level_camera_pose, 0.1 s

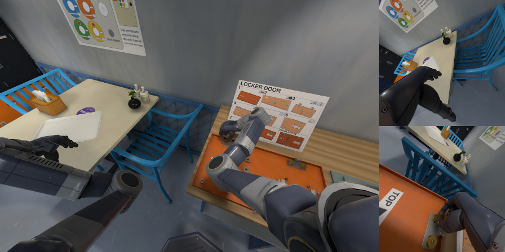R 197 629 493, 0 100 0, -84 1 54, 1, tips 15 35 124, 16 59 125, 6 44 74, -10 40 66, -21 39 60. L -424 444 260, 0 100 0, 19 0 -98, 96, tips 15 12 123, 21 -106 124, 4 -106 125, -13 -107 122, -28 -104 102. Base. Camera 666, 0 73 68, 100 0 0
R549657373500600500416501554001t500500500i500500500m500500500r500500500l500500500 L394611315500600500519500402096t500500500i500500500m500500500r500500500l500500500 B500500500

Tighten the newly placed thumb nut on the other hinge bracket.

R550657373501600500400501508001m500500499l501500499
